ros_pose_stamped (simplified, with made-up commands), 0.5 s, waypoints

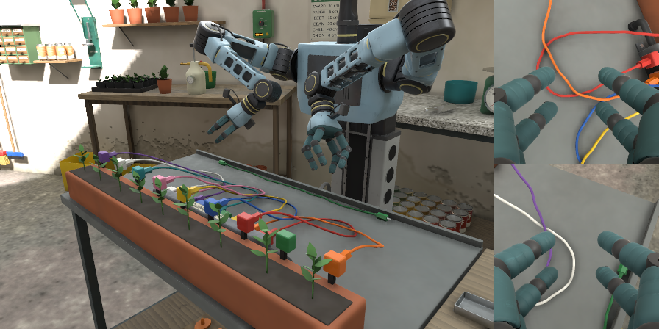R 365 -264 144, 35 -68 -64, -89 -46 0, 36, tips 19 -26 131, 19 26 131, -19 26 131, -19 -26 131. L 385 175 147, 46 46 -76, 87 -38 30, 36, tips 19 26 131, 19 -26 131, -19 -27 131, -19 27 131. Base. Camera 1146 689 478, -65 -68 -34, -72 70 -3
right_pose: {position: {x: 0.3654, y: -0.2643, z: 0.1436}, orientation: {x: 0.775, y: -0.471, z: 0.360, w: 0.219}}
right_gripper: {position: 0.0356}
right_thumb: {thumb_x: 0.0186, thumb_y: -0.0259, thumb_z: 0.1313}
right_index: {index_x: 0.0186, index_y: 0.0260, index_z: 0.1311}
right_middle: {middle_x: -0.0186, middle_y: 0.0264, middle_z: 0.1309}
right_ring: {ring_x: -0.0186, ring_y: -0.0262, ring_z: 0.1309}
left_pose: {position: {x: 0.3849, y: 0.1751, z: 0.1473}, orientation: {x: -0.755, y: -0.556, z: -0.345, w: 0.052}}
left_gripper: {position: 0.0363}
left_thumb: {thumb_x: 0.0186, thumb_y: 0.0263, thumb_z: 0.1313}
left_index: {index_x: 0.0186, index_y: -0.0262, index_z: 0.1311}
left_middle: {middle_x: -0.0186, middle_y: -0.0265, middle_z: 0.1311}
left_ring: {ring_x: -0.0186, ring_y: 0.0265, ring_z: 0.1313}
base: {forward: 0.0000, left: 0.0000, turn_left: 0.000}

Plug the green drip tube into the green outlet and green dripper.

right_pose: {position: {x: 0.3155, y: -0.3111, z: 0.1234}, orientation: {x: 0.616, y: -0.663, z: 0.289, w: 0.312}}
right_gripper: {position: 0.0355}
right_thumb: {thumb_x: 0.0186, thumb_y: -0.0260, thumb_z: 0.1313}
right_index: {index_x: 0.0186, index_y: 0.0263, index_z: 0.1315}
right_middle: {middle_x: -0.0186, middle_y: 0.0268, middle_z: 0.1309}
right_ring: {ring_x: -0.0186, ring_y: -0.0261, ring_z: 0.1309}
left_pose: {position: {x: 0.3087, y: 0.2697, z: 0.1197}, orientation: {x: -0.607, y: -0.705, z: -0.277, w: 0.238}}
left_gripper: {position: 0.0365}
left_thumb: {thumb_x: 0.0186, thumb_y: 0.0259, thumb_z: 0.1311}
left_index: {index_x: 0.0186, index_y: -0.0262, index_z: 0.1310}
left_middle: {middle_x: -0.0186, middle_y: -0.0269, middle_z: 0.1314}
left_ring: {ring_x: -0.0186, ring_y: 0.0265, ring_z: 0.1314}
